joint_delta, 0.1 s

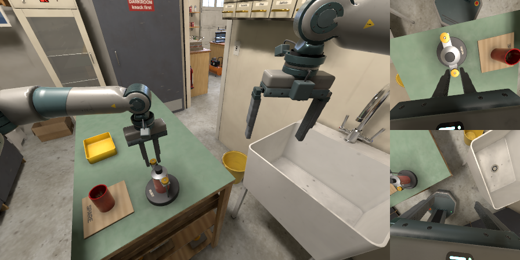R joints 120 42 -92 115 -62 97 -105, 488 -188 1181, 0 0 -100, 0 -100 0, 128. L joints 99 43 -96 117 -84 88 -74, 531 197 995, 0 1 -100, -54 84 0, 31. Torso joints 702. Base. Camera 143 6 1442, 80 6 -60, 7 -100 0

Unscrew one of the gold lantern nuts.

R501500500499501501500500 L490501514501496509146500 B500500500
